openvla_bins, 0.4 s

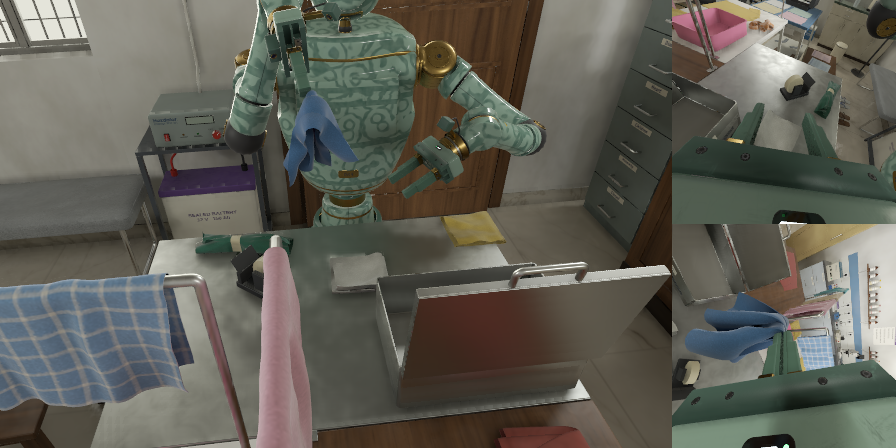R -54 -231 776, 24 90 -37, -2 -38 -92, 2. L 140 -85 990, -82 57 1, -37 -54 76, 54. Base. Camera 769, -3 -81 -59

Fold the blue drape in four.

128 127 129 128 128 128 7 128 128 128 128 128 128 126 128 128 128
